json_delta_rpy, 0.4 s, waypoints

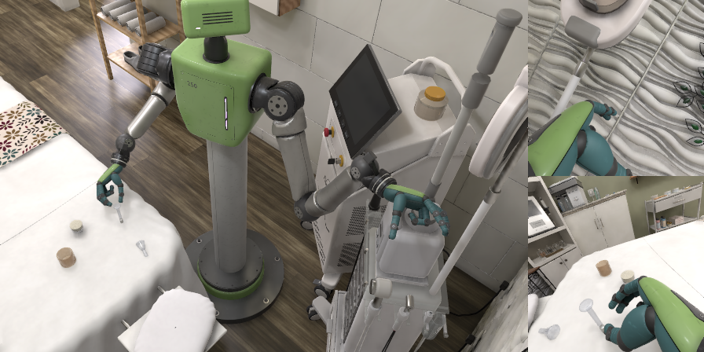R 323 -295 789, 51 63 -59, 78 -62 1, 24, tips 15 27 124, 24 65 125, 6 66 125, -10 40 66, -22 39 60. L 356 695 1241, 88 41 -25, 33 -89 -31, 96, tips 15 12 123, 24 -105 124, 6 -106 125, -10 -40 66, -21 -39 60. Camera 1103 603 2124, -63 -26 -74, -41 91 4

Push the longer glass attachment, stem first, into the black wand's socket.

{"right": {"position": {"x": 20.3, "y": 29.1, "z": 5.4}, "grip": 0.19, "thumb": {"thumb_x": -0.5, "thumb_y": 0.1, "thumb_z": 0.6}, "index": {"index_x": 0.5, "index_y": -0.4, "index_z": 0.0}, "middle": {"middle_x": 0.2, "middle_y": -0.4, "middle_z": 0.0}, "ring": {"ring_x": 0.0, "ring_y": 0.1, "ring_z": -0.1}, "little": {"little_x": 0.0, "little_y": 0.0, "little_z": -0.1}}, "left": {"position": {"x": 0.3, "y": 0.1, "z": -0.1}, "thumb": {"thumb_x": 0.0, "thumb_y": -0.3, "thumb_z": 0.1}, "index": {"index_x": 0.1, "index_y": -0.1, "index_z": 0.0}, "middle": {"middle_x": -0.4, "middle_y": 0.0, "middle_z": 0.0}, "ring": {"ring_x": 0.0, "ring_y": 0.0, "ring_z": -0.1}, "little": {"little_x": 0.2, "little_y": -0.1, "little_z": 0.0}}}
